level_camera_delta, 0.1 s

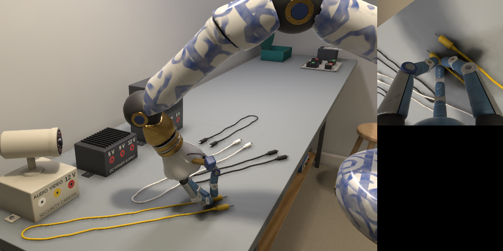R 46 437 702, 52 84 15, -81 55 -23, 6, tips 0 -12 147, 10 5 147, -9 5 147. Base. Camera 455, 0 36 93, 100 -1 0

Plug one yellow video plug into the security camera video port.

R500501500500500500494t500507497i493497496m506497496 B500500500
